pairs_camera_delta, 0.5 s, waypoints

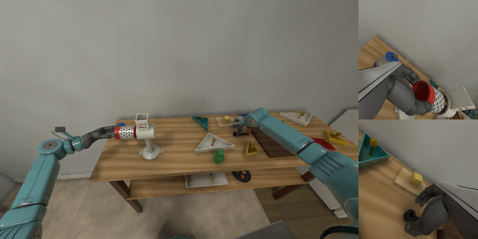R 357 68 745, 0 75 66, 18 -65 74, 53, tips 15 13 124, 21 80 125, 4 82 125. L -288 60 556, 100 -5 5, 6 32 -95, 51, tips 17 -14 125, 21 -79 125, 4 -80 125. Base. Head -14 41. Camera 583, 0 -75 -66

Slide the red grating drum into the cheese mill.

R: position x=+0 y=+20 z=+17 grip=-8 thumb thumb_x=+0 thumb_y=+4 thumb_z=+0 index index_x=+0 index_y=-3 index_z=+0 middle middle_x=+0 middle_y=-4 middle_z=+0 | L: position x=+42 y=-2 z=+3 rotation rx=+0.1 ry=+0.1 rz=-0.2 grip=-15 thumb thumb_x=+2 thumb_y=-37 thumb_z=-10 index index_x=-1 index_y=+24 index_z=-5 middle middle_x=+1 middle_y=+14 middle_z=-3 | base forward=+0 left=+0 turn_left=+0.0
